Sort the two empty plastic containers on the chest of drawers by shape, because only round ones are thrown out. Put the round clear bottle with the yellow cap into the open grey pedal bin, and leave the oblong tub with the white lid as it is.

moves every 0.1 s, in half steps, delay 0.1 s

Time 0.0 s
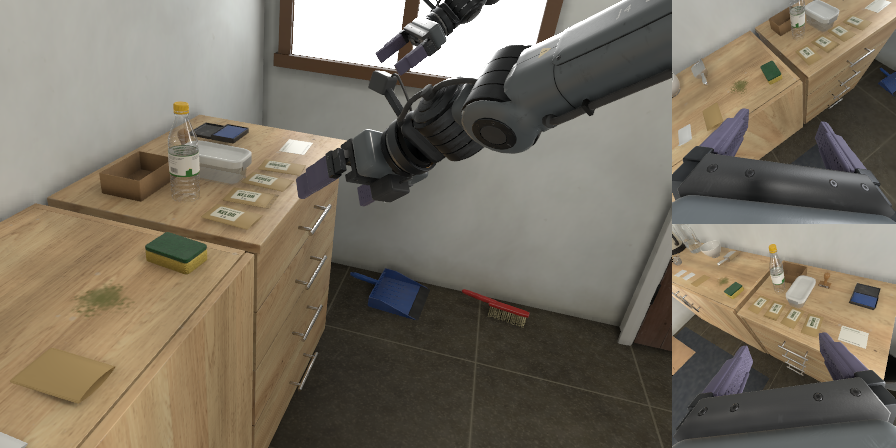C529 R534565565426563475465497594094e655492583 L505578415445567549581529551094e576489326

hold
B501498503
B505492509
B511484518
B518477527
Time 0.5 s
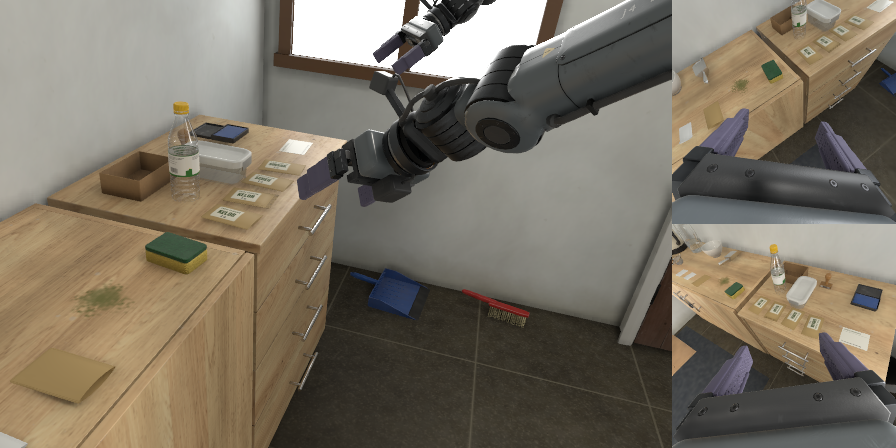C529 R531565566427563473463497593094e653492585 L505578414444568548580529553094e577489327

B523470536
B527463544
B531458550
B535454555
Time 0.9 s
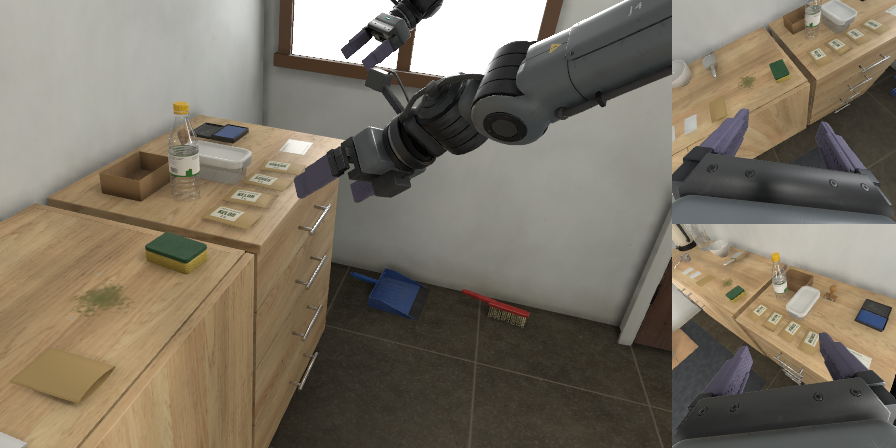C529 R512565569430563465453497588094e633492601 L503578416439567541573529562094e585489336

B538451559
B540448563
B542447565
B542447565
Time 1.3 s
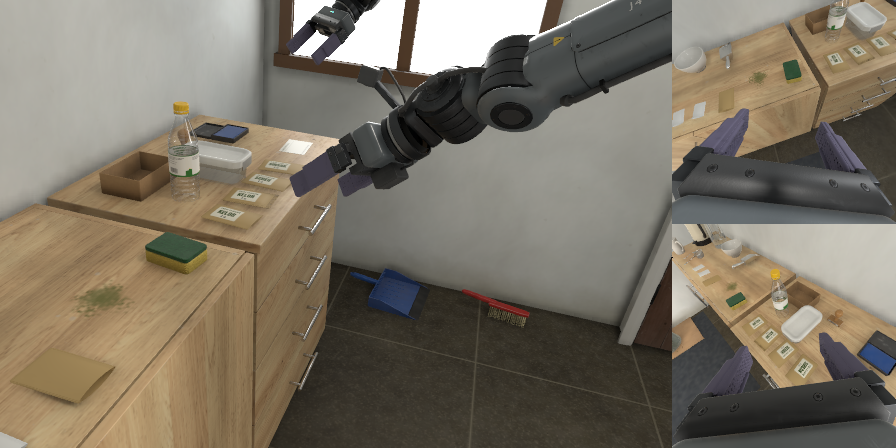C529 R480565571438563453437496578094e595492623 L500578418432567529561529574094e595489354

B541448564
B539449562
B537452558
B534456553
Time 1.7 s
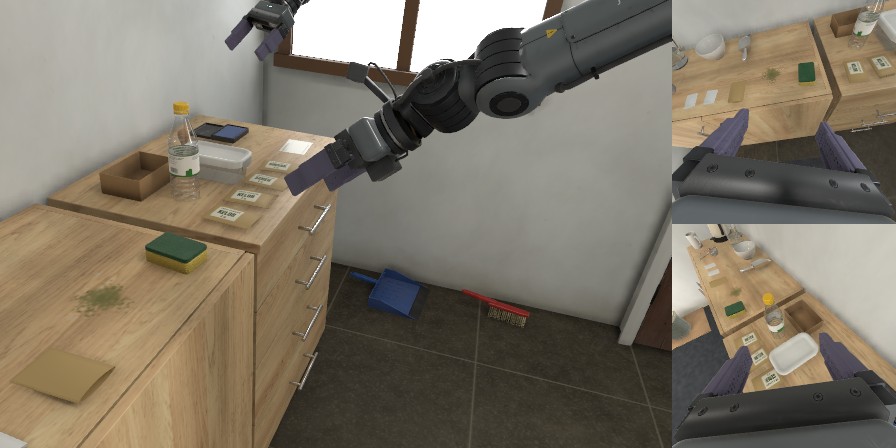C529 R447565565448563442423496564094e549492639 L497578420428567516545529585094e602489376

B530461548
B525466541
B520473533
B515480524
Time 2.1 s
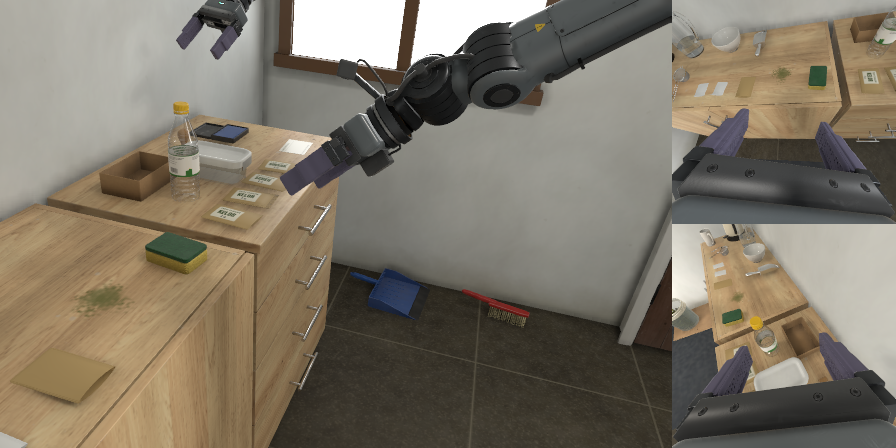C529 R425565558457563435415496553094e513492645 L494578420426567505533529590094e605489392

B509487516
B504494507
hold
hold
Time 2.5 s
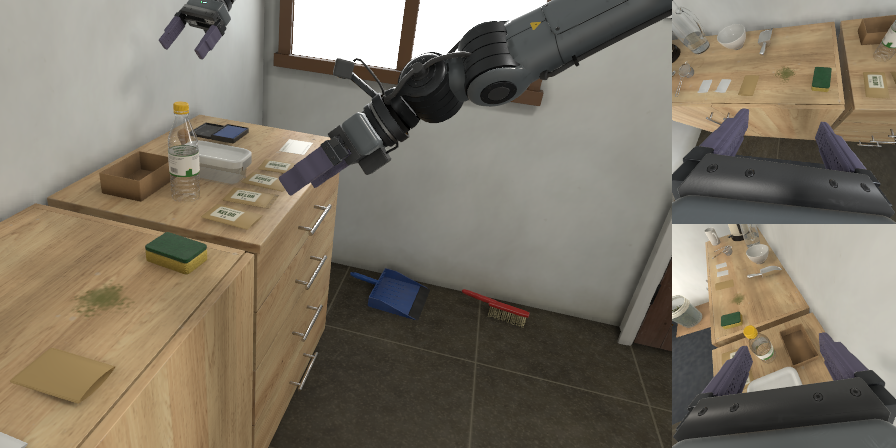C529 R418565555460563433413497549094e500492646 L493578420426567502529529591094e605489398

hold
hold
hold
R503504490505502497500
R506508481511506493500
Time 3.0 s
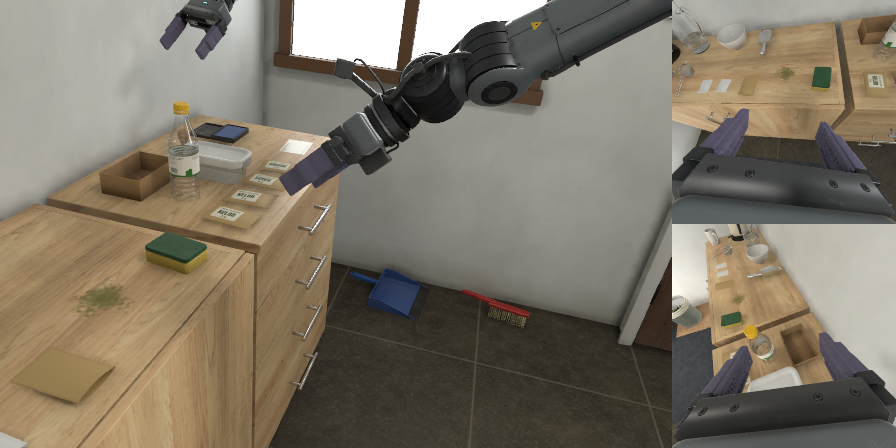C529 R419565555460563433413496549094e500492646 L493578420426567502529529591094e605489398

R513512466516510488500
R516514457519512485500
R517516451522514484500
R517516451524516482500
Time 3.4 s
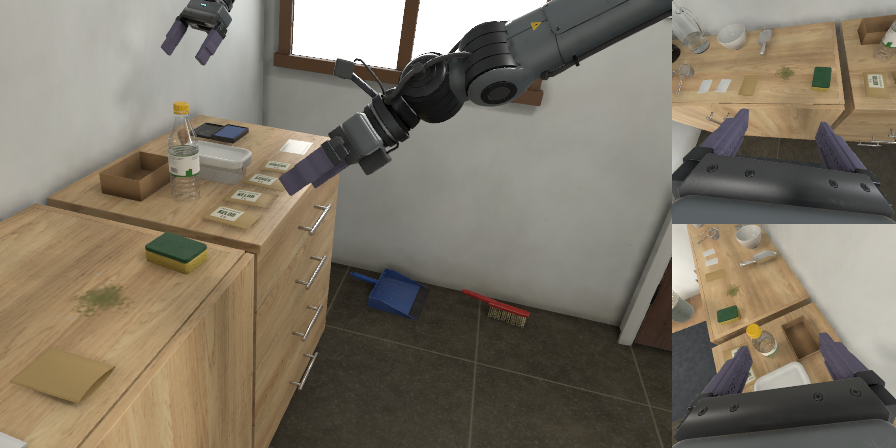C529 R421567548461573443416498555094e497496641 L493578420426567502529529591094e605489398

R519516452525516481500
R519516452523514480500
R521516452521514479500
R521514454521514479500
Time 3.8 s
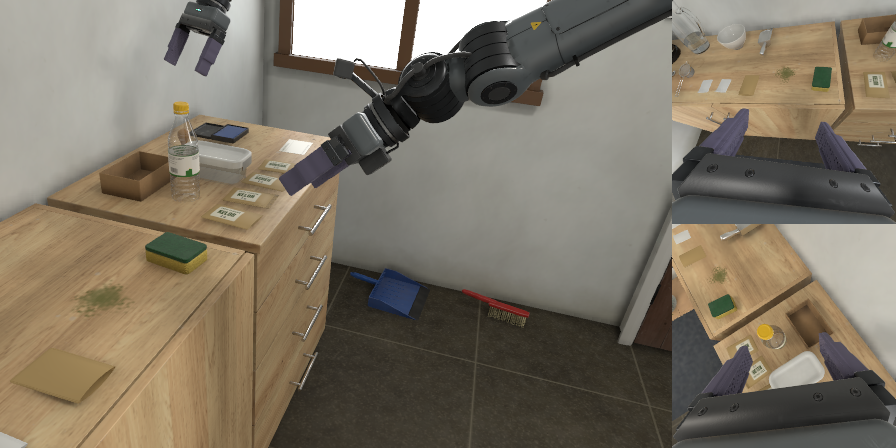C529 R425571537467586461423499564094e490504627 L493578420426567502529529591094e605489398

R515510465517510484500
R510506476511506491500
R505504489506504494500
hold
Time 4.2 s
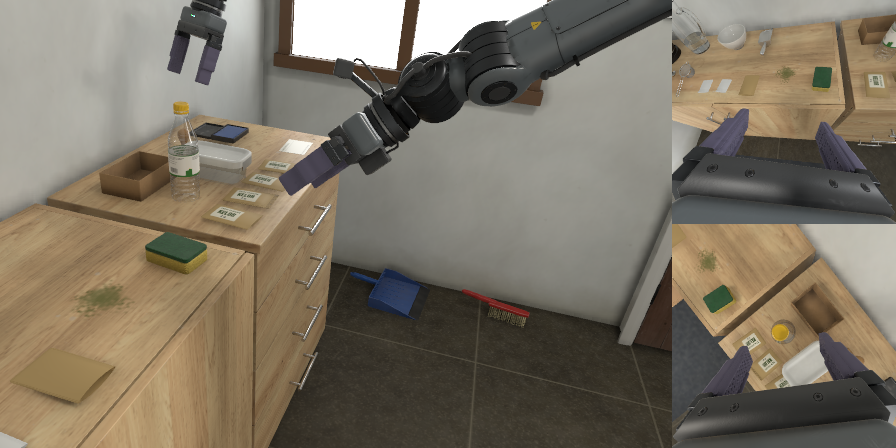C529 R428573529475593475428500570094e483508612 L493578420426567502529529591094e605489398

hold
hold
hold
hold
R497512497
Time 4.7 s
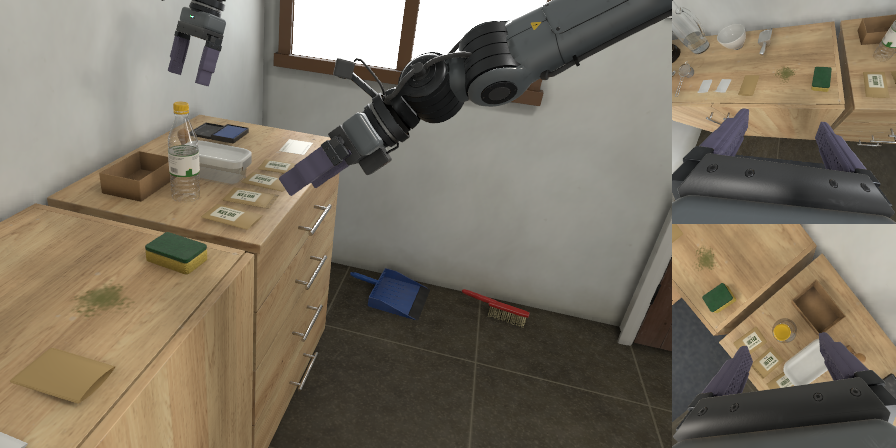C529 R428573529476594476429500570094e482509611 L493578420426567502529529591094e605489398

R494528492
R492544487
R489556482499498502500e510516480
R489558482
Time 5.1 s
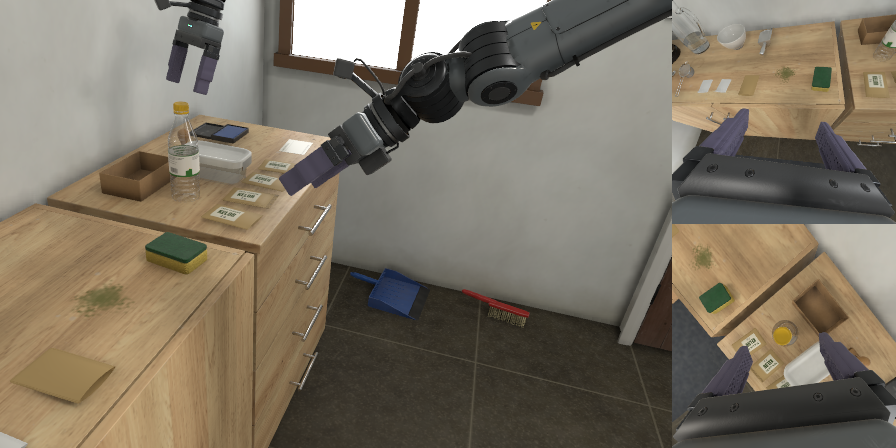C529 R427579527476594476429500570094e483510609 L493578420426567502529529591094e605489398

R490552484499500502460
R491538489499500502460
R494528492500500500460
R497516495
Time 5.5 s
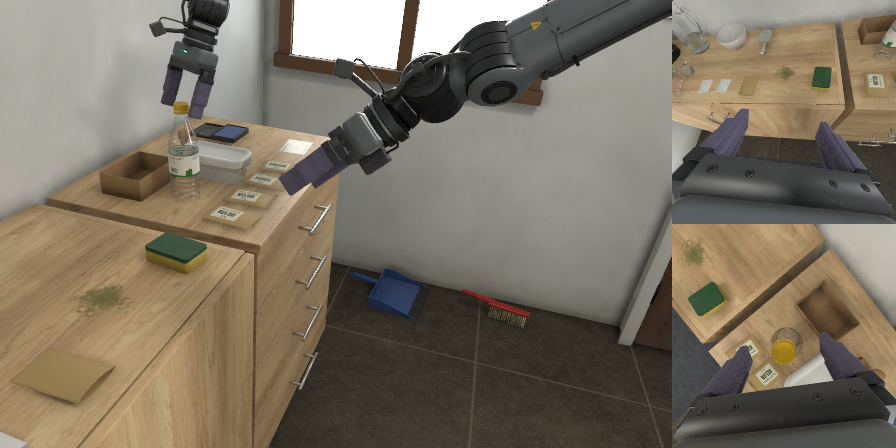C529 R425590524476594475428500570094e484512604 L493578420426567502529529591094e605489398

R499504497498500499460
R500500500500500500460
R499500502500500500472
hold
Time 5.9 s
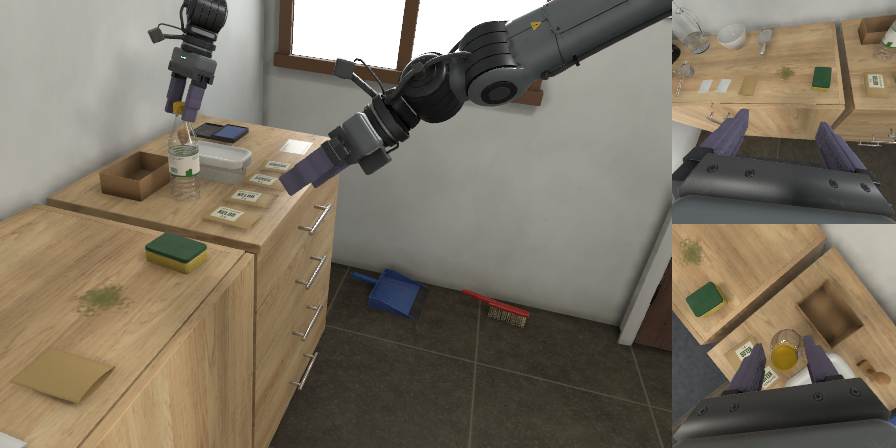C529 R424592523476594475428500570054e483513603 L493578420426567502529529591094e605489398

hold
hold
hold
R500478500500500500497
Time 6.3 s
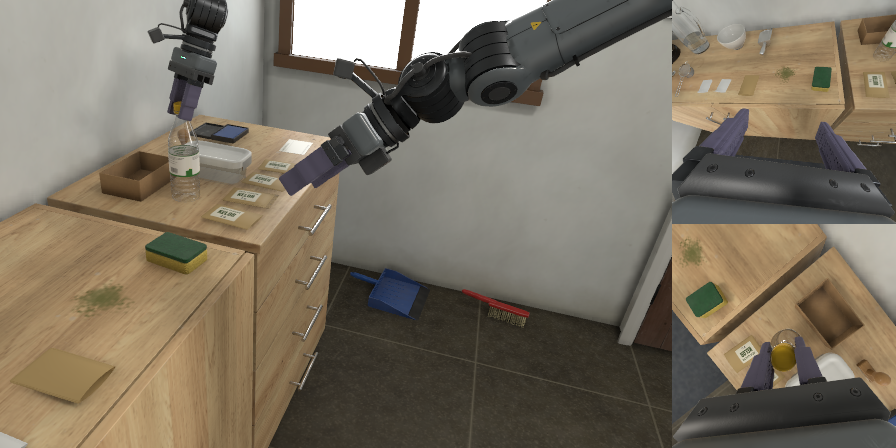C529 R424592523476594475428500569032e483513603 L493578420426567502529529591094e605489398

R500454500
R498426499
R501408504500502500500
R500410525500512500500e495490515
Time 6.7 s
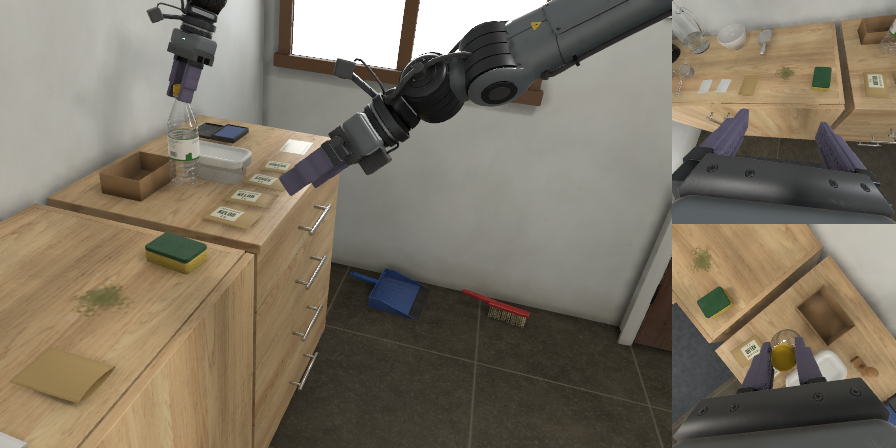C529 R425580523476594475428500570031e482511605 L493578420426567502529529591094e605489398

R504426547502524501500
R508458563503532499500
R506486573501536498500
R510500576501536498500
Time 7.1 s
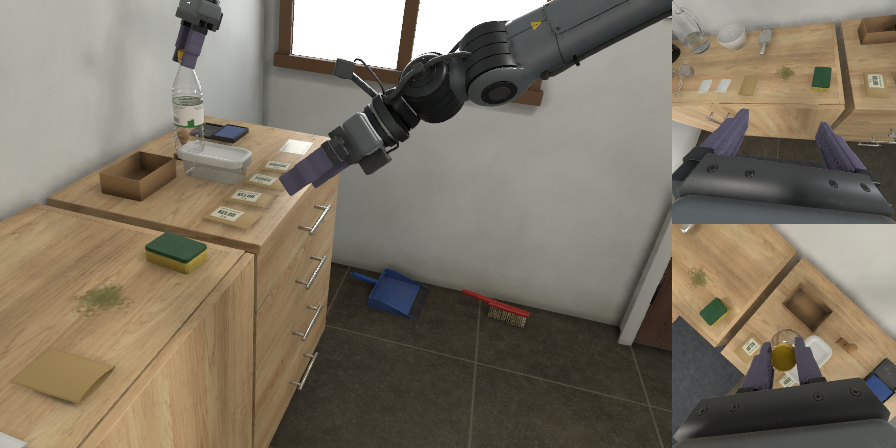C529 R426567534472594480443500582031e483509610 L493578420426567502529529591094e605489398

R512500577500536500500
R512500575500538500500
R515500578500538500500e516476551
R518500577500538500500e513472552
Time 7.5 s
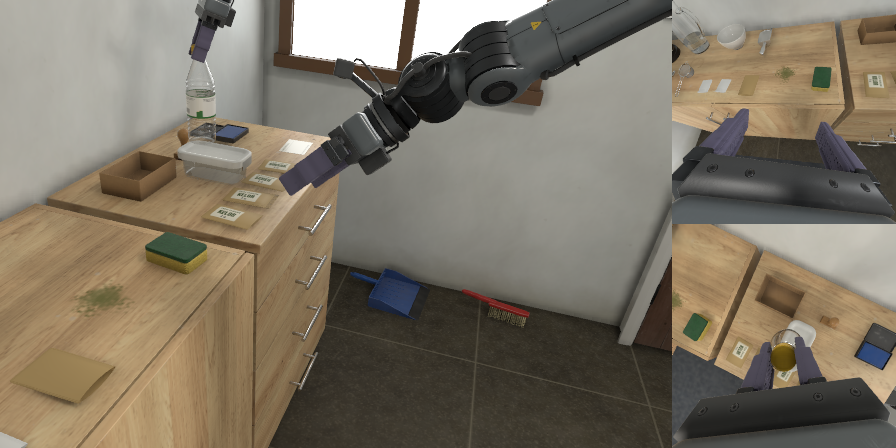C529 R429567551468594489468500595031e488507621 L493578420426567502529529591094e605489398

R518500577501536498500e509466551
R521500574501536498500e506460548
R521500574500538500500e511462545
R523502574500538500500e507456546
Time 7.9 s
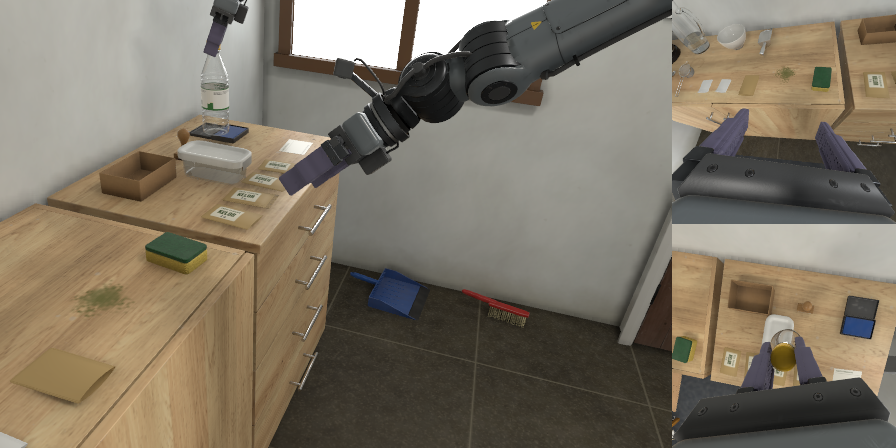C529 R433567568466594499496500600031e491500633 L493578420426567502529529591094e605489398

R525500575501536498500e505452544
R525498573501536498500e511458539
R528500572500538500500
R530502572500538500500
